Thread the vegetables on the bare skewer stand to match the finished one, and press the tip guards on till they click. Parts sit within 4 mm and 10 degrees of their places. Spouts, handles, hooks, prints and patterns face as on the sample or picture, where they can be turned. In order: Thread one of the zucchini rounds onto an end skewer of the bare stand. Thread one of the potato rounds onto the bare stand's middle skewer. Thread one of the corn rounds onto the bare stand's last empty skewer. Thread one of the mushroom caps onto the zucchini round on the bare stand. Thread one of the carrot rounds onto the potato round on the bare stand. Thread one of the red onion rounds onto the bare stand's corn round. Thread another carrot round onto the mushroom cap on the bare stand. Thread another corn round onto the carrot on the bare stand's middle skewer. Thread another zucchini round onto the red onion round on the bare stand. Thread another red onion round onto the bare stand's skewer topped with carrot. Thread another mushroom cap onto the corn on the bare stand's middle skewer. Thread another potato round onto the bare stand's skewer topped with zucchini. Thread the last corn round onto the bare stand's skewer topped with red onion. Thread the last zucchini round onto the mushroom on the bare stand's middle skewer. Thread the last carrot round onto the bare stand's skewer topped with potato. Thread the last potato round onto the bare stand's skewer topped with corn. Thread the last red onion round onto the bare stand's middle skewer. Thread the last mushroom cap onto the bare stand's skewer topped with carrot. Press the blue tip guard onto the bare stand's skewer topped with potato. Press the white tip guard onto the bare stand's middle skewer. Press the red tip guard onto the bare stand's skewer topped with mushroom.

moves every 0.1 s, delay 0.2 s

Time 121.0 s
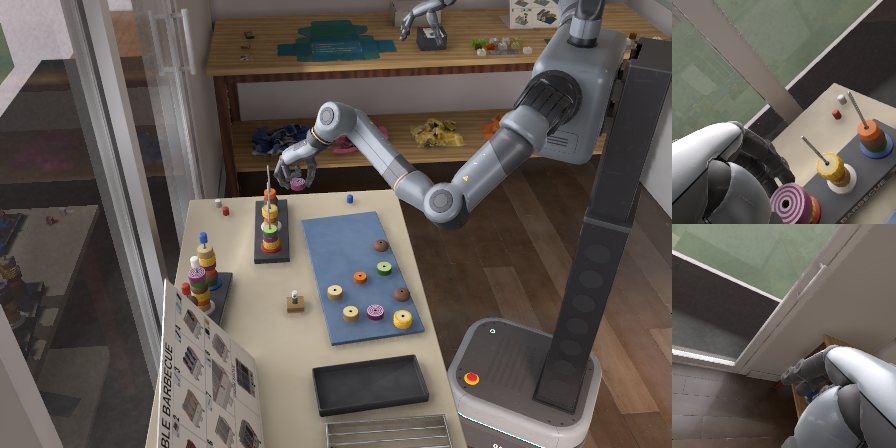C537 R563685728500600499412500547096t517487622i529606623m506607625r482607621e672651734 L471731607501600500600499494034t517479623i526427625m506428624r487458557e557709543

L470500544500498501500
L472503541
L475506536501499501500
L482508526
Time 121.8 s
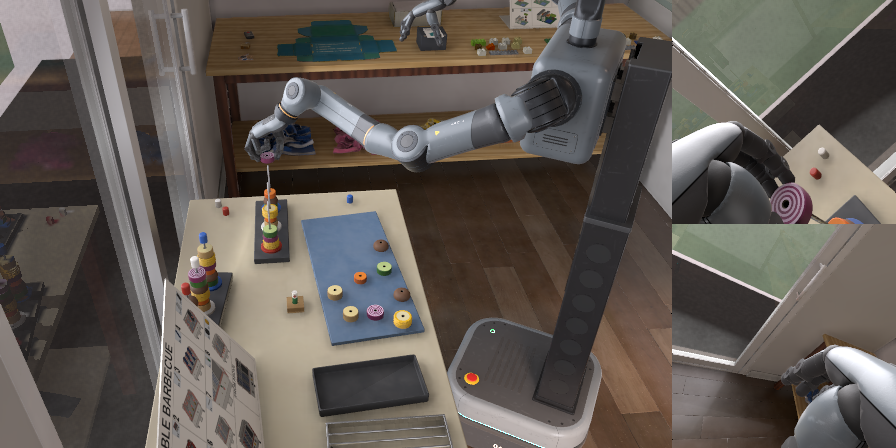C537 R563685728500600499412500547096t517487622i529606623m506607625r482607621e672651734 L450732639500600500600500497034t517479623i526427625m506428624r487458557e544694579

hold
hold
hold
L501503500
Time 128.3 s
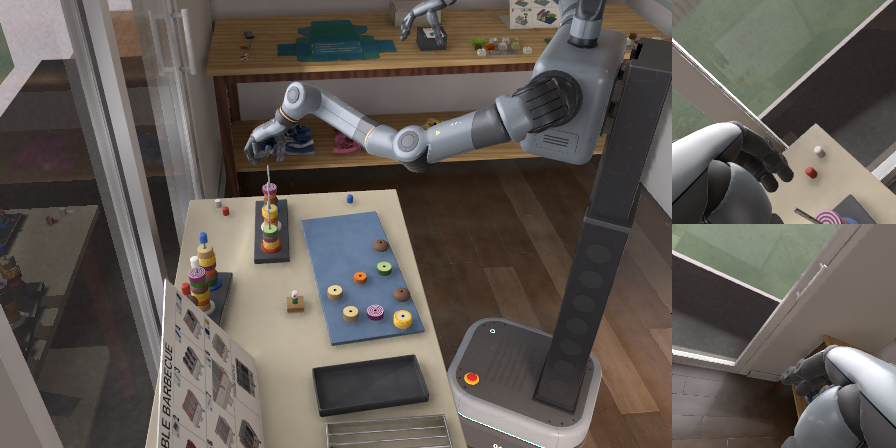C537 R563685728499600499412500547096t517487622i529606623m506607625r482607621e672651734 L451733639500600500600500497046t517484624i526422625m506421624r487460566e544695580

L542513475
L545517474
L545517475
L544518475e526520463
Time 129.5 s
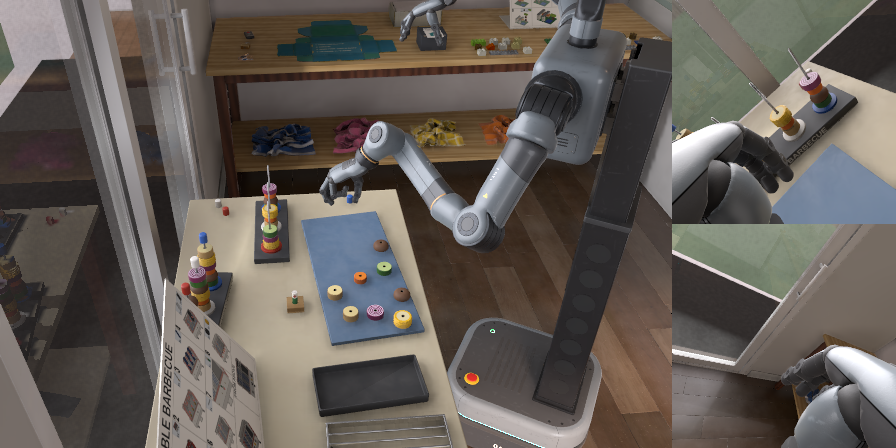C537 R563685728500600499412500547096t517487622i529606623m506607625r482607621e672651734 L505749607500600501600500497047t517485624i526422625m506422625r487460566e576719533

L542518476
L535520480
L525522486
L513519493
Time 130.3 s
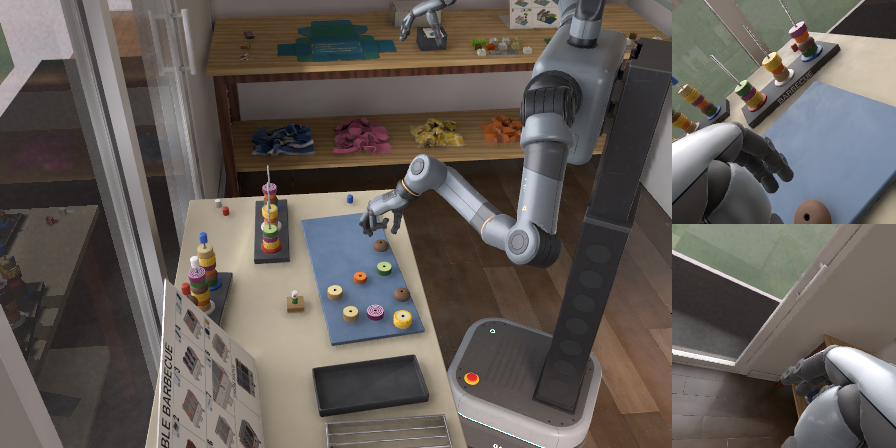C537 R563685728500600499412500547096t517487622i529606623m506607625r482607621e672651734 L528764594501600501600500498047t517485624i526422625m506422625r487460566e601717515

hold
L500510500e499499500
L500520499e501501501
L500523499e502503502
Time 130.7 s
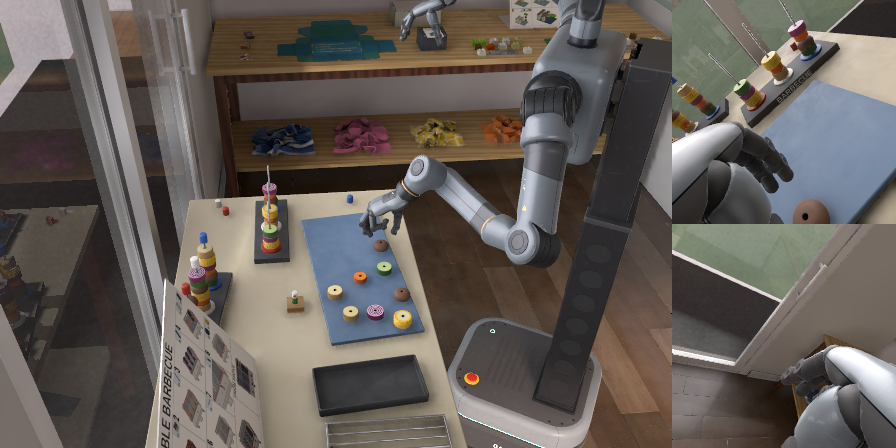C537 R563685728500600499412500547096t517487622i529606623m506607625r482607621e672651734 L528765594500600501600500498047t517485624i526422625m506422625r487460566e601717516

L500520499e502503503
L500514500e502502503
L500508500t500497500i500503500m500503500e501501502
L500504500t500495500i500505500m500505500
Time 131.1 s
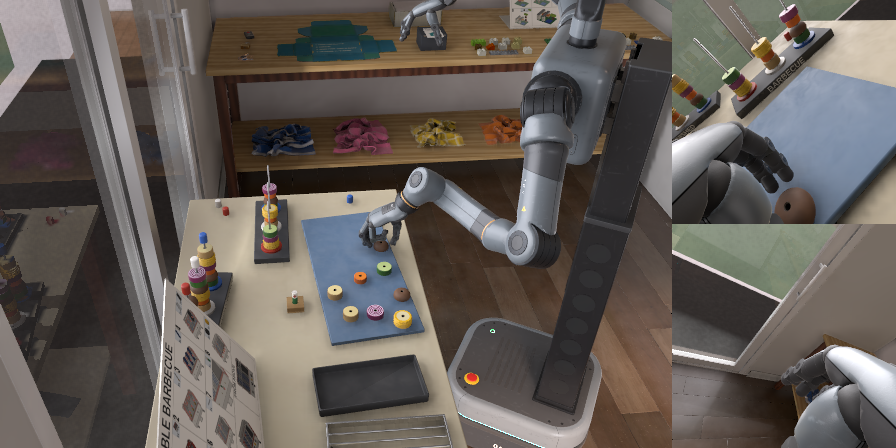C537 R563685728500600499412500547096t517487622i529606623m506607625r482607621e672651734 L528774594501600501600499498047t517485624i526422625m506422625r487460566e601718516

L500502500t500495500m500505500
Lt500495500i500505500m500505500
L500500499t500495500i500505500m500505500
Lt500501500m500499500
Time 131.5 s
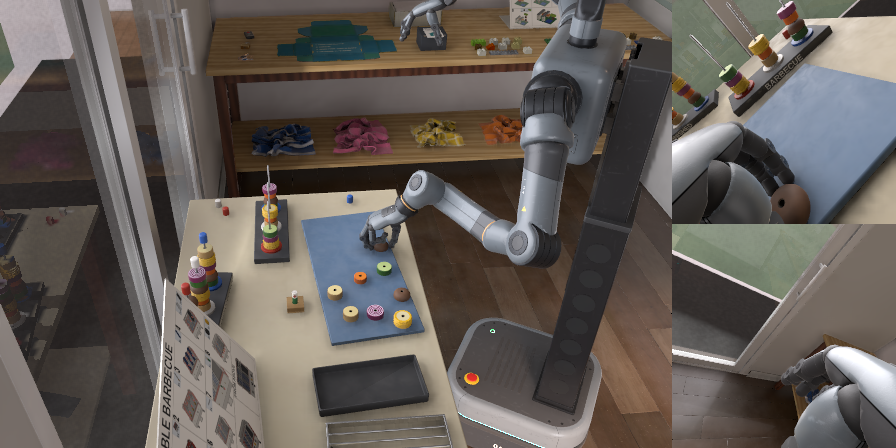C537 R563685728500600499412500547096t517487622i529606623m506607625r482607621e672651734 L528775594500600501600500498038t517481624i526426625m506426625r487460566e602719517

L500500500t500497500i500501500m500501500
Lt501495499r500500498
Lt501493499i500501500m500503500r500500497
L500498500i500502500m500503499
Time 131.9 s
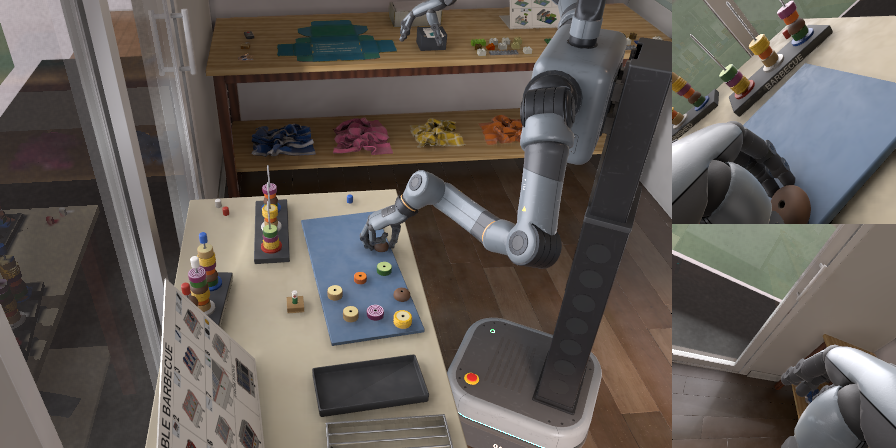C537 R563685728500600499412500547096t517487622i529606623m506607625r482607621e672651734 L528775594501600501600499498037t517481624i526428625m506427625r487460566e602718517

L500491500r500500497
L498481500t500496499i500503499r500499498
L491470502r500499498
L481463506
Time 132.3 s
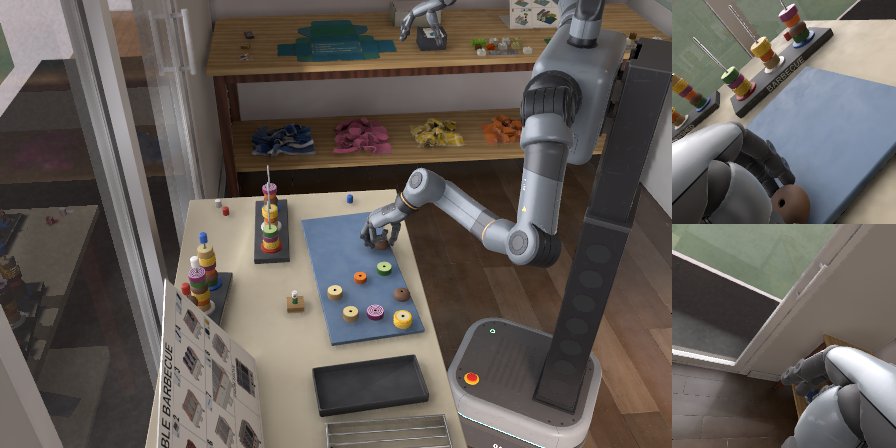C537 R563685728500600499412500547096t517487622i529606623m506607625r482607621e672651734 L528773594501600501600499498035t517479624i526428625m506428625r487460563e602718516

L467466510e468501512
L457473512e461501517
L452476513e460500521
L452476513e461499523
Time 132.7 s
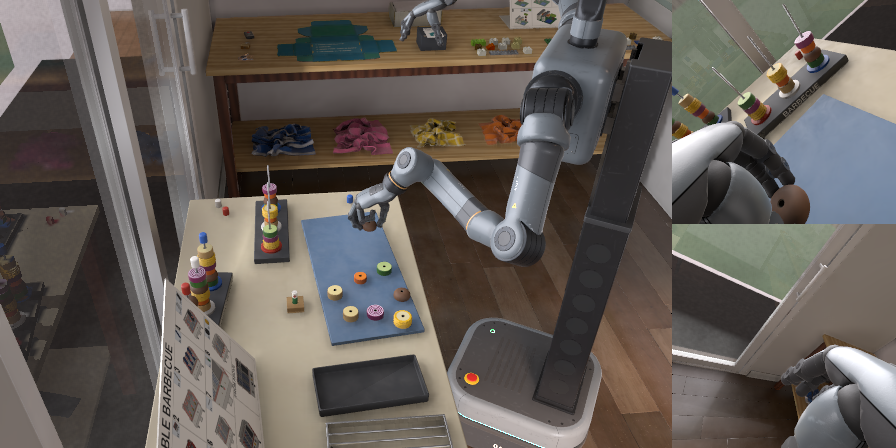C537 R563685727499600499412500547096t517487622i529606623m506607625r482607621e672651734 L517758597501600501600499497034t517479623i526428624m506428624r487459561e594718519

L454475513e462496524
L454474513e463493524
L454474513e464490525
L454475513e465487525
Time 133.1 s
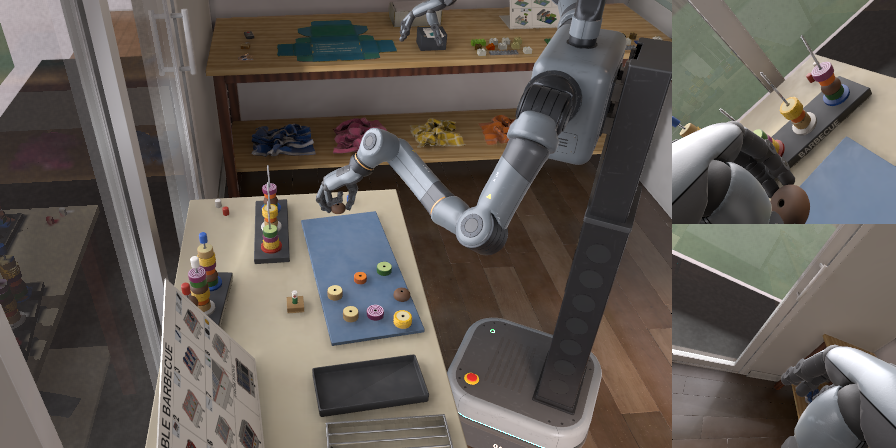C537 R563685728500600499412500547096t517487622i529606623m506607625r482607621e672651734 L497748603501600501600499497034t517479623i526428624m506428624r487459561e577718529

L453476513
L453478513
L452481514
L452484514
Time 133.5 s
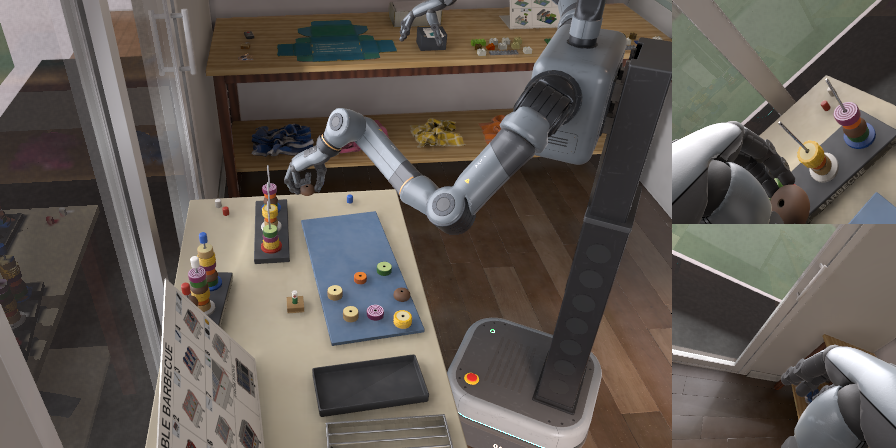C537 R563685728500600499412500547096t517487622i529606623m506607625r482607621e672651734 L476738609501600500600499497034t517479623i526428624m506428624r487459561e561712540

L456490512
L463496510
L476502506
L489507503
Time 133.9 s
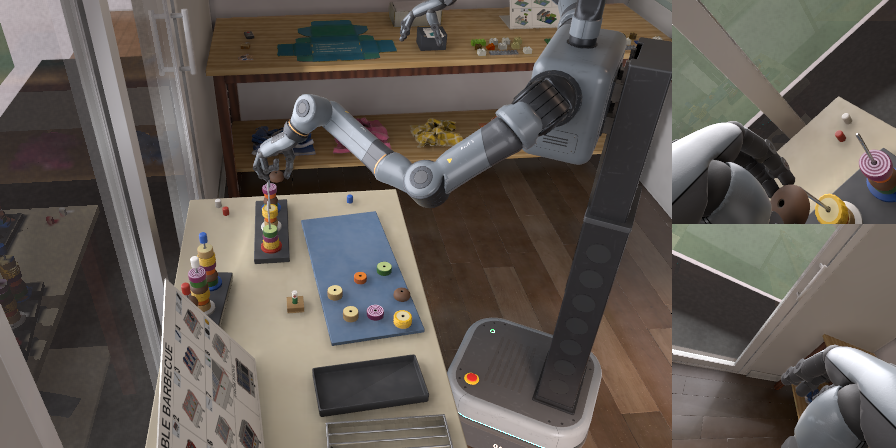C537 R563685728500600499412500547096t517487622i529606623m506607625r482607621e672651734 L456732615502600500600498497034t517479623i526428624m506428624r487459561e549703554

L497506500
hold
hold
hold
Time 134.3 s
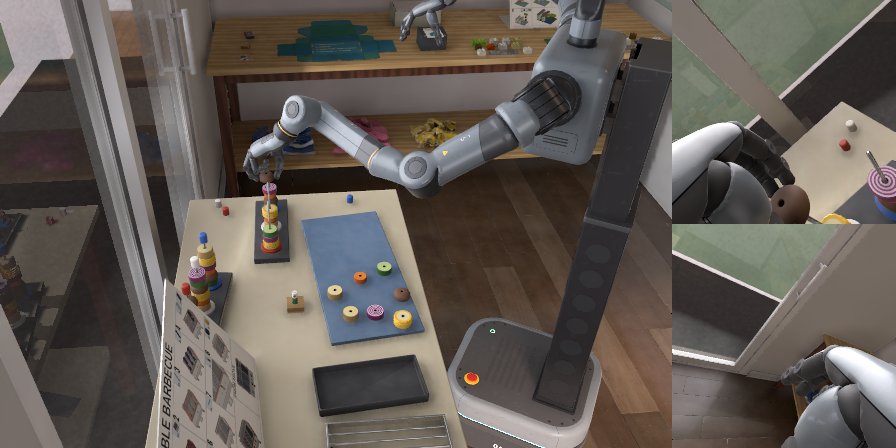C537 R563685728500600499412500547096t517487622i529606623m506607625r482607621e672651734 L451733616501600500600499497034t517479623i526428624m506428624r487459561e546700560

L501505501
L501509501
L501509501
L501506500
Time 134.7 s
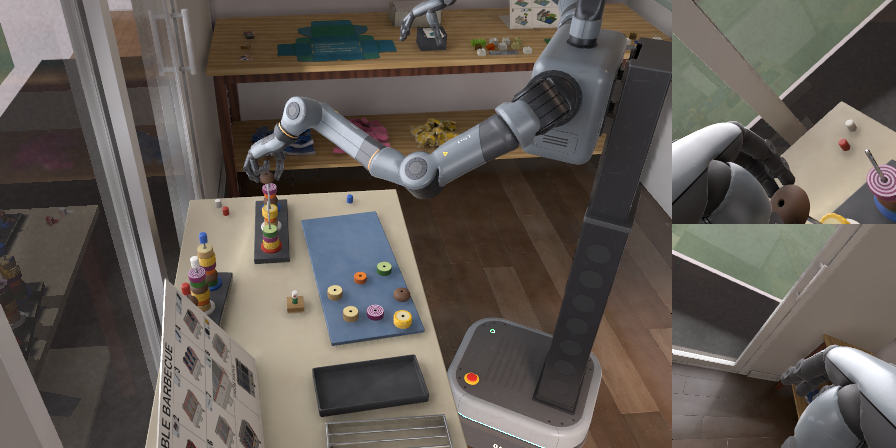C537 R563685728500600499412500547096t517487622i529606623m506607625r482607621e672651734 L452735617501600500600499497034t517479623i526428624m506428624r487459561e546701560

L500505500
L500504500
hold
hold
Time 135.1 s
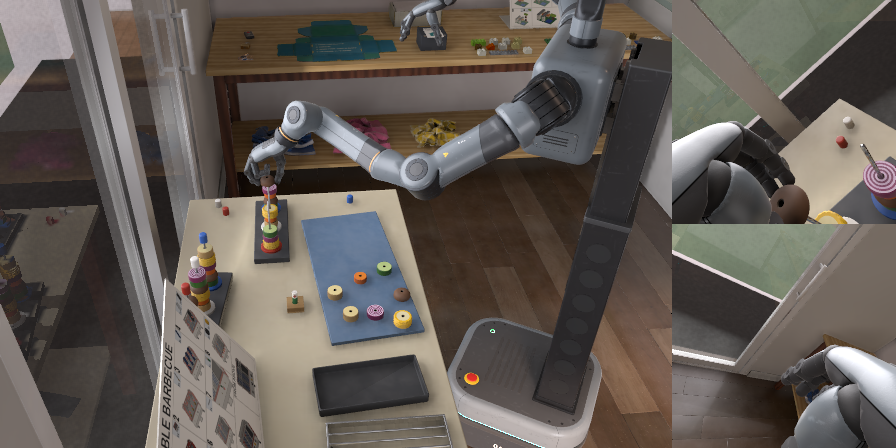C537 R563685728500600499412500547096t517487622i529606623m506607625r482607621e672651734 L452737617500600500600500497034t517479623i526428624m506428624r487459561e547702560

L500503500
hold
Lt500497500i500501500
L500501500t500499500m500501500
L500500500t500501500i500499500m500499500
Lt500501500i500499500m500498500
Lt500502500i500498500m500498500
Lt500503500i500497500m500497500
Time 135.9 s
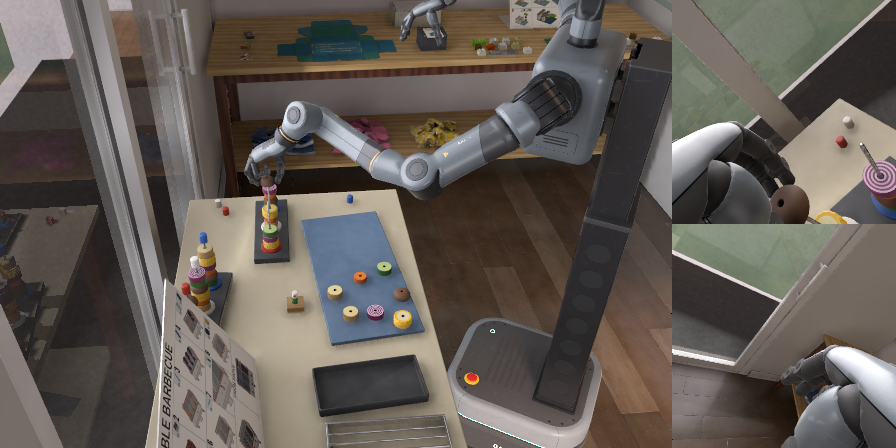C537 R563685728500600499412500547096t517487622i529606623m506607625r482607621e672651734 L452737617501600500600499497036t516480623i526428624m506427624r487459561e547702560

L500499499t500504500i500496500m500497500
L500494500m500497500r500500501
L500489500i500498500m500498500r500501503
L500483500i500499500m500498500r500501504
L499482500t500496500i500503500m500503500r500501504
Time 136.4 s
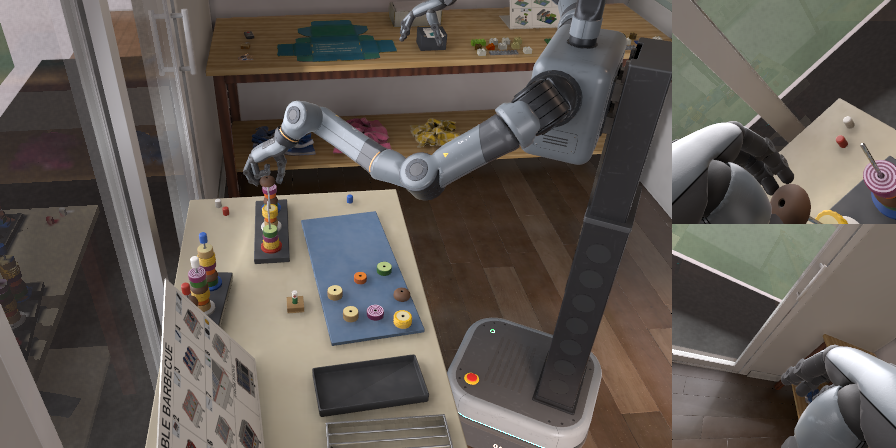C537 R563685728500600499412500547096t517487622i529606623m506607625r482607621e672651734 L452736617501600500600499497043t516484623i526424624m506424624r487459562e547702560

L499488500t500490500i499508500m500509500r500500503
L500497500t500488500i499512500m500512500
Lt500489500i499511500m500512500
L500502500t501499500i500502500m500501500
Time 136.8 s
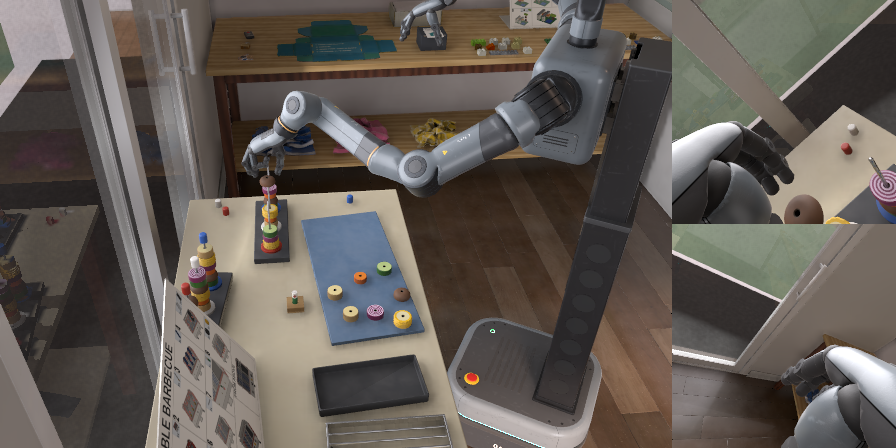C537 R563685728500600499412500547096t517487622i529606623m506607625r482607621e672651734 L452730617500600500600500497038t516481624i526426624m506426624r487460566e546700560

L500502500t501497499i500501499m500501499r500500498
L500502500t501500500i500502500m500502500r500500499
Lt500497500i500504500m500504500r500500501
L500501500t500497501m500504501r500500501
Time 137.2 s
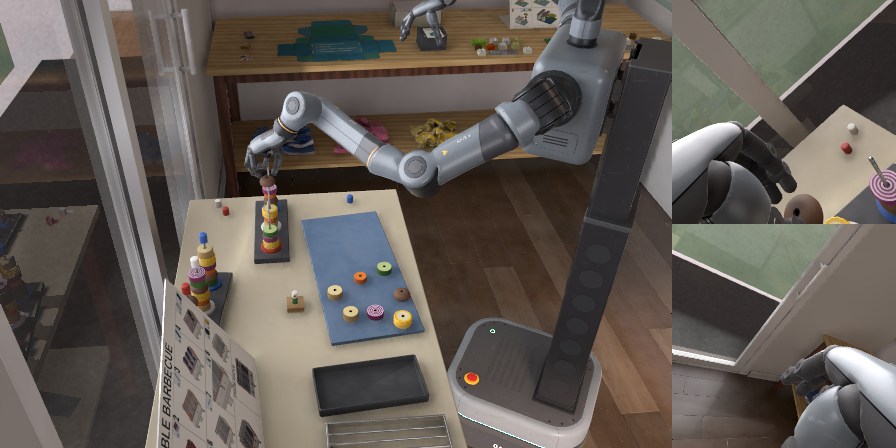C537 R563685728500600499412500547096t517487622i529606623m506607625r482607621e672651734 L452731617501600500600499497022t517473623i525434624m506434624r487460567e546700560

L500502500t500496500i500503500
L501503500i500501500m500502500r500500499
L501505500i500501500r500500499
L500508500r500500501
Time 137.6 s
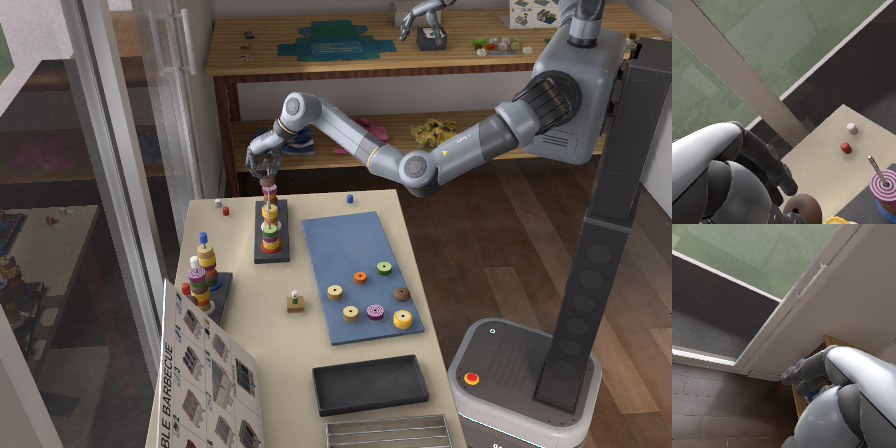C537 R563685728500600499412500547096t517487622i529606623m506607625r482607621e672651734 L451731617501600500600499497015t517469624i525438624m506438625r487460567e546700560

L500514500r500500501e501502498
L501523500500499500500
L500529500
L500531500t500499500
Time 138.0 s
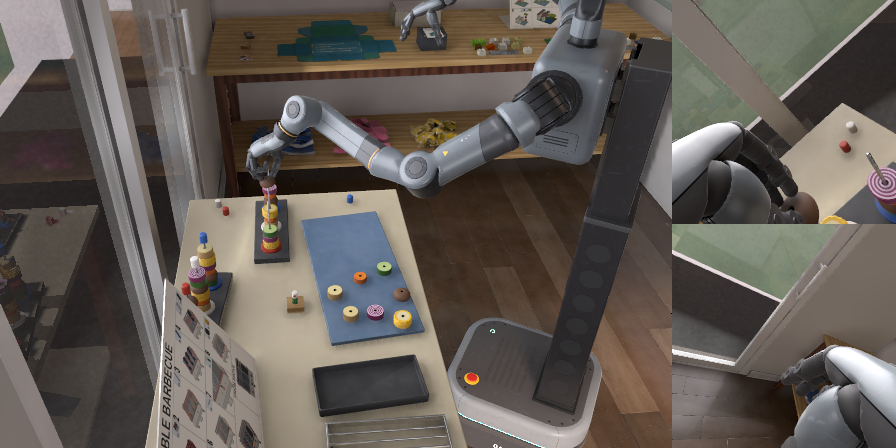C537 R563685727500600499412500547096t517487622i529606623m506607625r482607621e672651734 L451734617500600500600500497012t517468623i525439624m506439624r487460567e546701560

L500532500
L500531499
L500528499m500499501
L501524499t500498500
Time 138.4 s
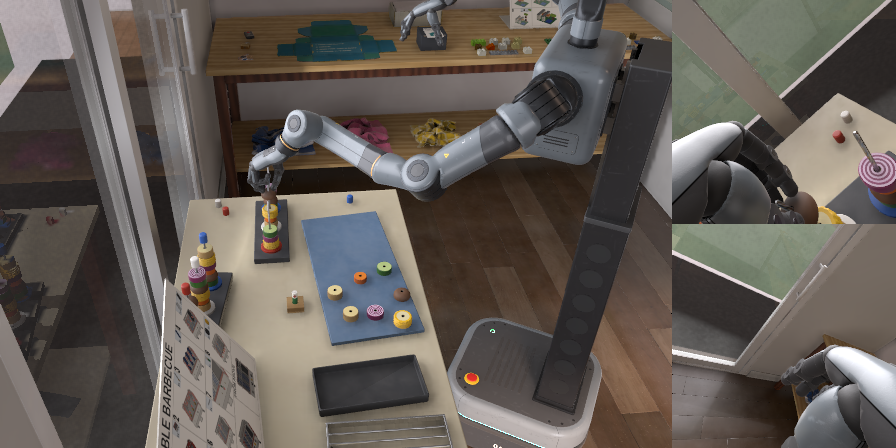C537 R563685727499600499412500547096t517487622i529606623m506607625r482607621e672651734 L451745617500600500600500498013t517468624i525439624m506439624r487460567e548703561

L501518499
L500513499
L500509500
hold
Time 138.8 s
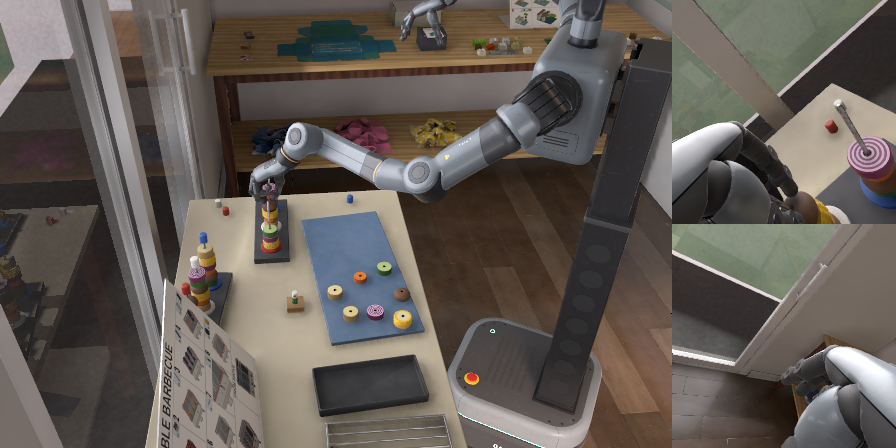C537 R563685728499600499412500547096t517487622i529606623m506607625r482607621e672651734 L451753617500600500600500498012t517468624i525439624m506439624r487460567e549705562

Lt500498500
Lm500498502
L500505499t500500499i500498500m500496502
L500497499m500495502
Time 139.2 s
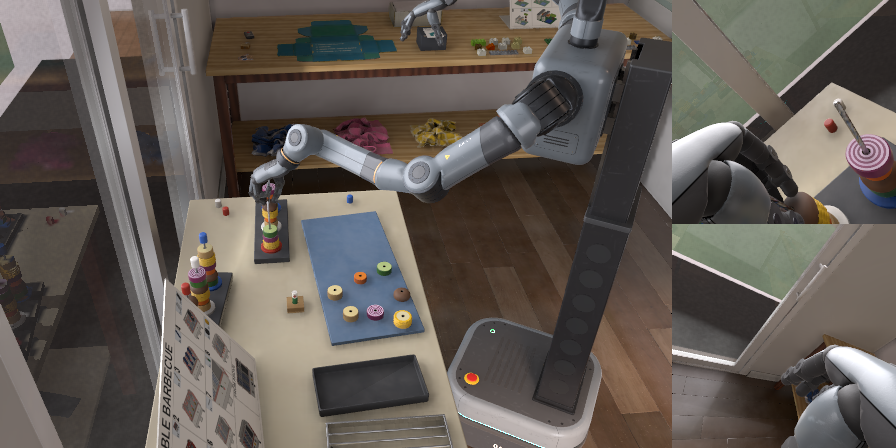C537 R563685727499600499412500547096t517487622i529606623m506607625r482607621e672651734 L451753617499600500600501498013t516468624i525439624m506440624r487460567e549706562

L500485499
L500466500t500507500i501493500m500492500
L501451499t500513500i501488500m500489499
L502451492500501500500t500513500i501488500m500490499e493486488
